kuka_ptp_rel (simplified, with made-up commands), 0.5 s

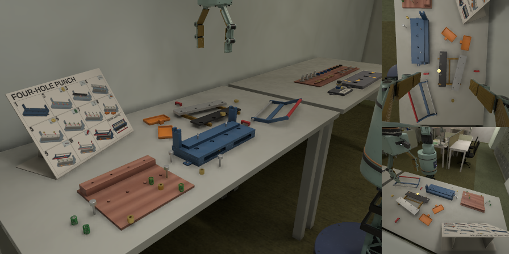R joints 72 31 103 0 46 -65, 254 -708 308, 0 0 -100, -13 -99 0, 155. Torso joints 158. Base. Camera 1211 102 486, -66 -65 -39, -70 71 0

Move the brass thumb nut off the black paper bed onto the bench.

PTP_REL {A1 0.09, A2 0.90, A3 4.50, A4 -0.04, A5 -5.41, A6 35.32}
GRIP(86.4)
SET_base({forward 0.4, left 0.0, turn_left 0.02})
